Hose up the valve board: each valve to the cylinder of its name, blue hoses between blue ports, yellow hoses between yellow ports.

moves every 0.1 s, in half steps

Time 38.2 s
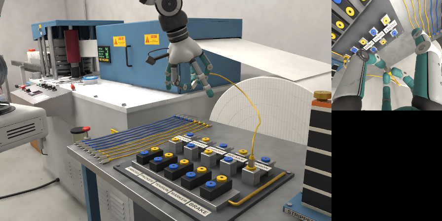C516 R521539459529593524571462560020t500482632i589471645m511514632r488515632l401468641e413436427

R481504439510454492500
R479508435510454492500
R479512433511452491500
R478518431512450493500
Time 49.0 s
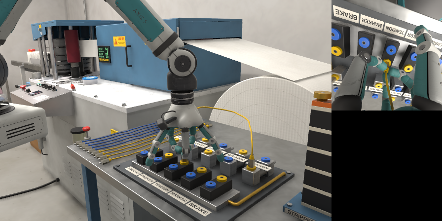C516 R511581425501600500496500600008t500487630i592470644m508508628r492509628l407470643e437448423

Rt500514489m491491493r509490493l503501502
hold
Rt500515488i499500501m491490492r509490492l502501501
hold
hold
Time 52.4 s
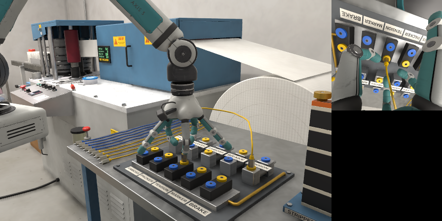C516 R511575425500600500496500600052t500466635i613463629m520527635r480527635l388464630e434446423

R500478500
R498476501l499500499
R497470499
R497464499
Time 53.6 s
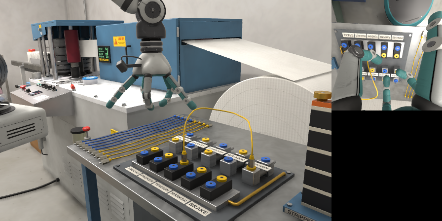C516 R488550437499600492523508597043t500470633i613463629m518524633r482524633l389464631e407433425

R398506556489540505500t500506496i496501503m496495496r504495496l501500500
R398512556490544506500t500499500i501500500m499499500r501499500l498499498
R400516557490544506500i501500500m499498499r501498499
R400524557490542508500t500498501m501501501r499501501
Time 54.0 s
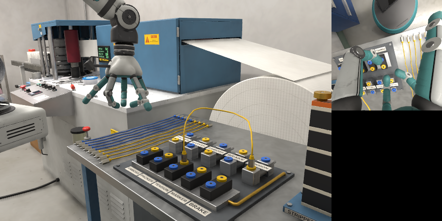C516 R466553450492598485552517583040t500470632i613463629m516522632r484522632l389464631e396431426

R409540551493540509500t500500501
R424564542493536509500t500501500l499500499
R449586528494530507500i501499499
R477600512496524506500i502499498
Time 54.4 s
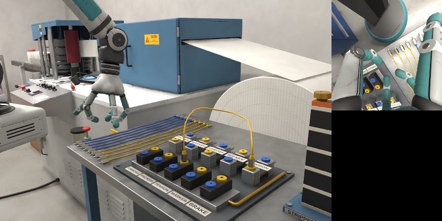C516 R451568458483597482571525566041t500471633i612464630m517523632r483523632l388464630e401433431

R496598502500516504500
R502584499i501500499l498499498
R499566498
R499548498
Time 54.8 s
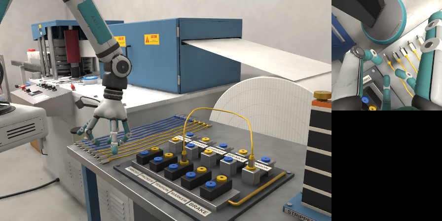C516 R451586458480596483573526563041t500471633i613463629m517523632r483523632l388463629e416438440

R499530498l499500499
R499512498
hold
hold
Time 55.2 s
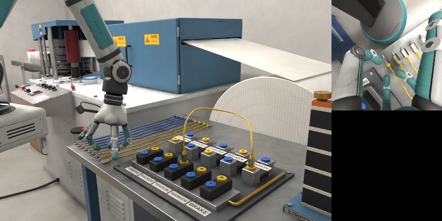C516 R451589458481597483573526563041t500471633i613463629m517523632r483523632l389464631e419440442

R496518491500506500500
R494538485500512500500
R497536488500510500500
R498526494
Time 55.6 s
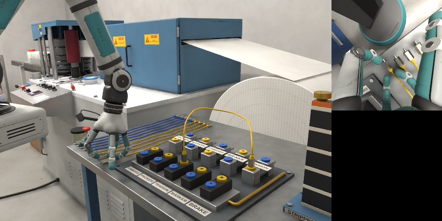C516 R450596456479597484577526558041t500471633i613463629m517523632r483523632l389464631e424443444

R499516498
R500508500t500502500m499499500r501499500
Rt500505500m497496500r503497500
R499502498t500505500
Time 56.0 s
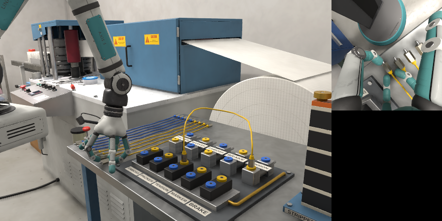C516 R450598456479597484577526558036t500474633i613463629m516521632r485521632l389464631e426444445

R499502498t500505500r503497500
R499502498t500504500m497496500r502496500
Rt500504500r502496500
Rt500504500m497496500r502496500
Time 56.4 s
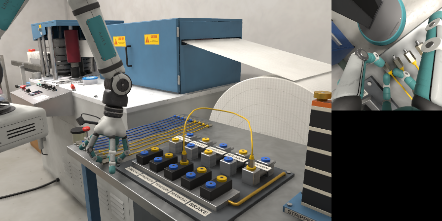C516 R450598456479597484577526558026t500479633i613463629m513517632r487517632l389464631e426445445

R499492498t500504500m497496500r503496500
R499482498t500504500m497496500
R499468498t500505500m499500500r500501500
R499456498t500501499i499500500m499499499r501499499
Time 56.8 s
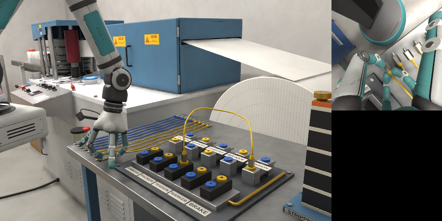C516 R450593456480597484577526558021t500483633i613463629m512515633r488516633l389464631e423443443

R497456499t500502497i497501503m498498497r502498498l501500500
R497466499t500503496i494502505m496496496r504495497l504501503
R499480498i494502505l507502506
Rt500504497i494502505m496496497l506502505
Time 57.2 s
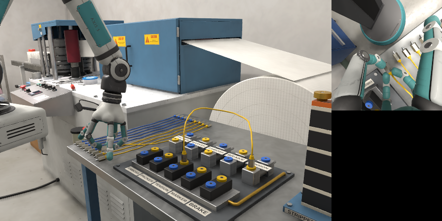C516 R450587456480597484577526558020t500483632i607465634m512515633r488514633l396466637e417439440

Ri494502505l504501503
Ri494502505l503501502
Ri494502504
Ri494502504l502501501
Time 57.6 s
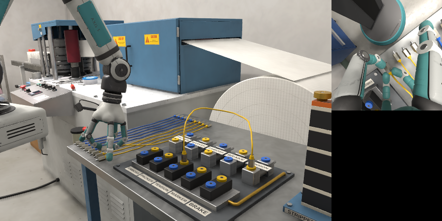C516 R450587456479597484577526558020t500483632i600467639m512515633r488514633l400467639e417439440

R500500500t500504498i494502504r505497497l503501502
R502500499i493502504l504501503
Rl505502503
Rl502501501
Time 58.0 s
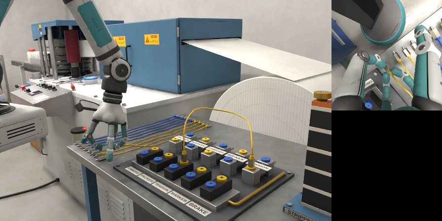C516 R450587456479597484577526558020t500483632i593470643m512514633r488514633l405469643e417439440

R499500498i497501501l499500499
Ri497501501l501500500
hold
Ri498501501l504501502
Rm495497497l504501502
hold
R506484498502498499500
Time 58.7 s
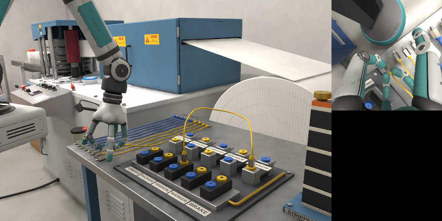C516 R450587456479597484577526558020t500483632i589471645m512515633r488514633l408470644e418439440

R516462496503496497500m495496496r506497496l502501501
R526434494506492493500l502501501
R536410494507486491500
R548398491510482487500
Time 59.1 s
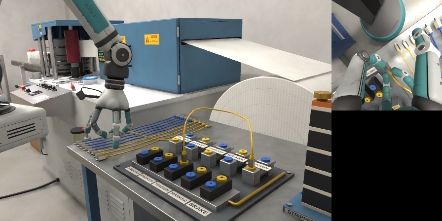C516 R456574455485598487574520564020t500483632i589471645m512514633r488514632l410471645e407434433

R560396488514478486500
R571400488515476485500
R581410486517474484500
R593424483520474485500
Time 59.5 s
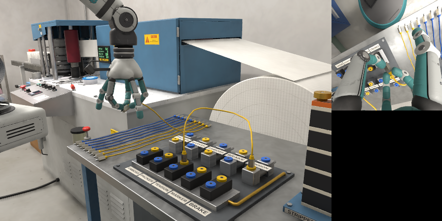C516 R472552453498600498562503578020t500483632i589471645m512514633r488514632l410471645e395431425

R603436483522472484500
R612452482522470484500
R617466479524470486500
R619480479525470487500
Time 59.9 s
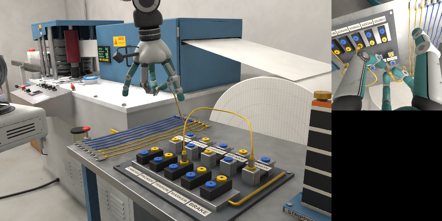C516 R497540449507598516543482589020t500483632i589471645m512514633r488514632l410471645e403432425

R622492480525470487500
R623500479526470489500
R623504479527470491500
R618512481526474494500
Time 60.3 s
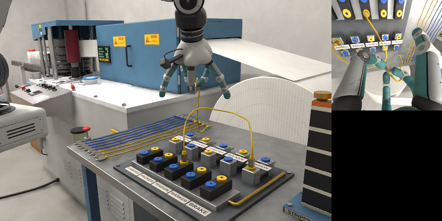C516 R524539445508593537520462590020t500483632i589471645m512514633r488514632l410471645e426441422

R612522484522476495500
R604532485520478496500
R590550486518482497500m494497497l501500500
R573564489516484498500
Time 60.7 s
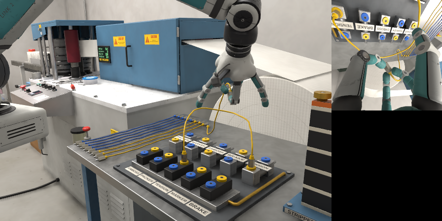C516 R548547442502586552504448585020t500483632i589471645m512514633r488514632l410471645e450461417

R547570493514488498500
R523570497510492498500
R506556500506494498500
R498540501
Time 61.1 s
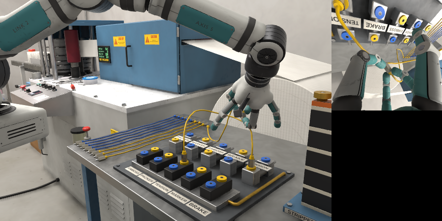C516 R555562441498581559497441581020t500483632i589471645m512514633r488514632l411471645e461476414

R497518499t500506496m495495496r505495496
R497504499
R497498499500500500500
hold
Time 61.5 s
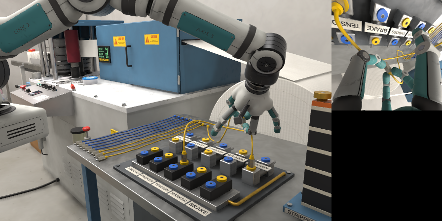C516 R555565441498581559497441581020t500483632i589471645m512514633r488514633l411471645e462477414

hold
hold
hold
hold
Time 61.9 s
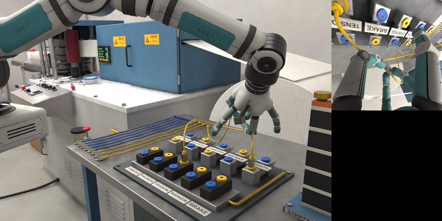C516 R555564441498581559497441581020t500483632i589471645m512514633r488514633l411471645e462477414

hold
hold
hold
R496516500
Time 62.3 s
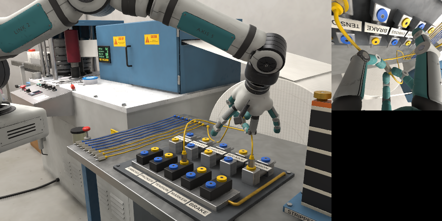C516 R555565441498581559497441581020t500483632i589471645m512514633r488514633l411471645e462477414

R496536500
R496550500
R498556501
R497548499
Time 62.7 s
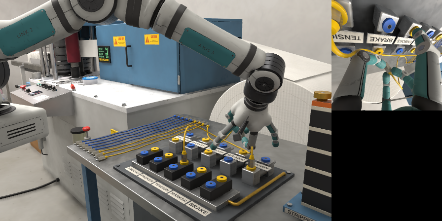C516 R555577441497581559497441581020t500483633i589471645m512514633r488514633l411471645e464482414

R497534499
R497520499
R497514499
R497508497
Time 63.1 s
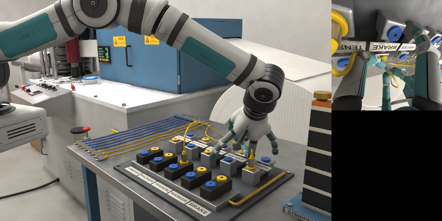C516 R555581441497581558497441581020t500483632i590472645m512514633r488514633l411471645e465485413

R497506497
R497506497
R497506497
R497506497
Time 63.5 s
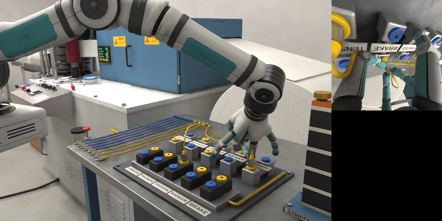C516 R555581441497581558497442581020t500484632i589473645m512515633r488515633l411471645e466486413

R498506494
hold
R497506493
hold
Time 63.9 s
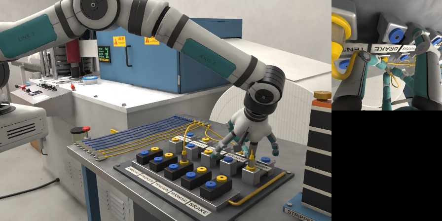C516 R555582440497581559497441581021t500485632i589471645m512516633r488516633l411471645e466486413

R496504491
R496502491
R498500490496500500500
R498498490491500499500
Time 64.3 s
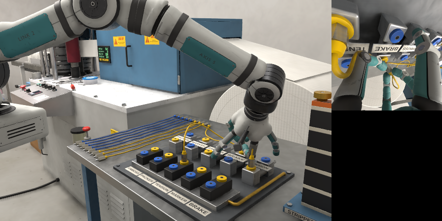C516 R555581440498582557496443582018t500488629i589471645m512516633r488516633l411471645e465485413

R496498491487500501500t500501500r505494496
R495498493480500500500r505494496
R496500495480500500500t500499501
hold
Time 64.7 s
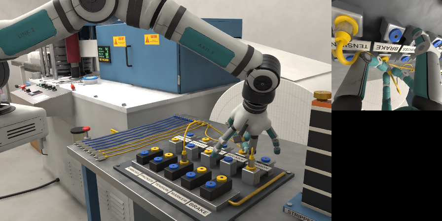C516 R555580439498588547496453588016t500489629i589471645m512515633r488515633l411471645e464482416

R496504495496500500500
Rm495495497
hold
Rt500501500
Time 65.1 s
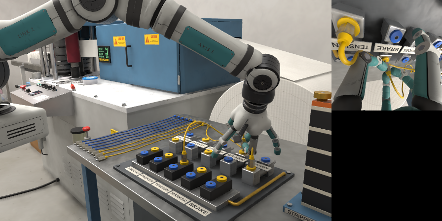C516 R555580438498589546496454589013t500488630i589471645m511512631r489512631l411471645e464482416

R497498499500500500500
hold
Rm496497498r504497498
hold
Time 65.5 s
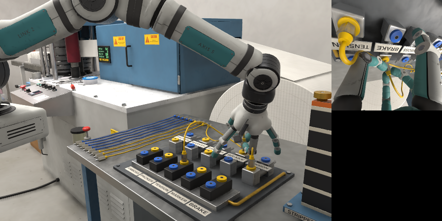C516 R555580438498589546496454588013t500488630i589471645m511512631r489512631l411471645e464482416

hold
R496502500496500500500
R496502502491502499500t500504497i501499500m494495496r506495496l499500500
R495500504480502500500t500505496m493494495r506494495
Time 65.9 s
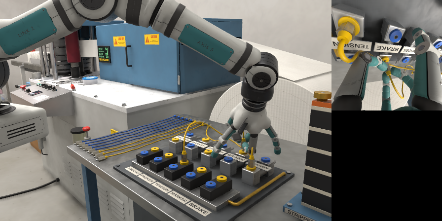C516 R555580439499591542497458591012t500489630i590471645m511512631r489512631l410471645e464481417

R496498506470500500500
R498494505467500499500i499500500l501500500
R498492501471500499500r507494495
R497492499473500498500
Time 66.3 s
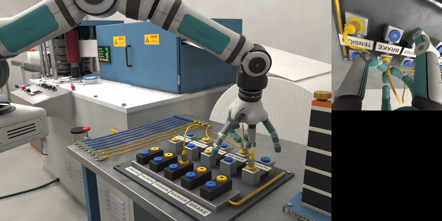C516 R555580438499598520496480598011t500489629i589471645m510511632r489511632l411471645e462477423

R498494501473500498500
R496494502473500498500
R498496501476500499500
R498496501
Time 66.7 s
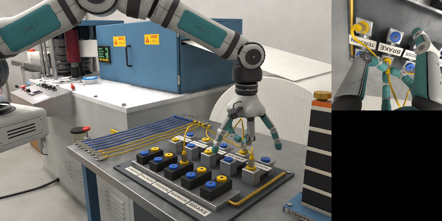C516 R555579438500600502496498600011t500489629i589471645m510511632r490511632l411471645e461476428

hold
hold
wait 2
R495496498
hold
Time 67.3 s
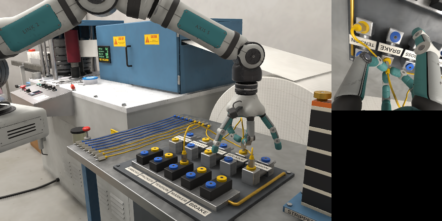C516 R555579438500600502496498600011t500489629i589471645m510511632r490511632l411471645e461476428

hold
hold
R496496502
R494494500502500499500
R496494500511500500500
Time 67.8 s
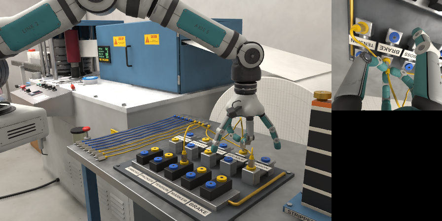C516 R554579438500600503496497600011t500489629i589471645m510511632r490511632l411471645e461475428

R497496499520500502500
R499498498523500503500
R500500500522500502500
R498504501515500500500
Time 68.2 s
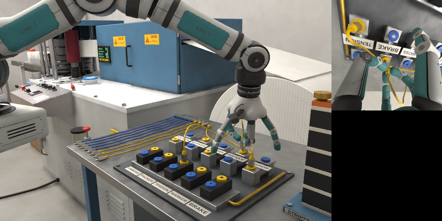C516 R555579439498598518497482598011t500489629i589471645m510511632r490511632l411471645e462477424

R497506499
R497506499
R497506499
R496508500
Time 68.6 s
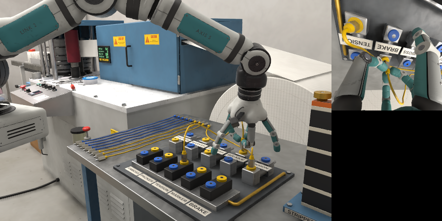C516 R555580439499598521496479598011t500489629i589471645m510511632r490511632l411471645e462477423

R495508498
R495508498
hold
hold
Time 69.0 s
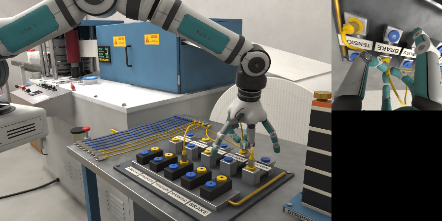C516 R554580439499598521496479598011t500489629i589471645m510511632r490511632l411471645e462478423

hold
Rm495494495r505494494
hold
hold
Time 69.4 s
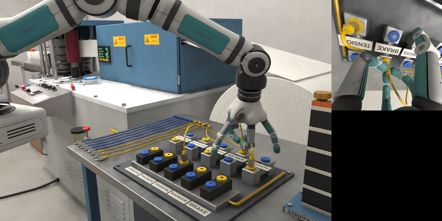C516 R554581439499598521496479598011t500489629i589471645m510511632r490511632l411471645e462478423

R497504499
hold
hold
hold
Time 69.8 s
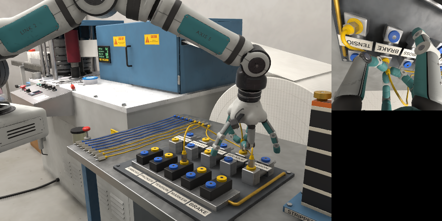C516 R554581439499598521496479598011t500489629i589471645m510511631r490511631l411471645e462478423

hold
hold
hold
R497500499503500507500
R497496499506500515500
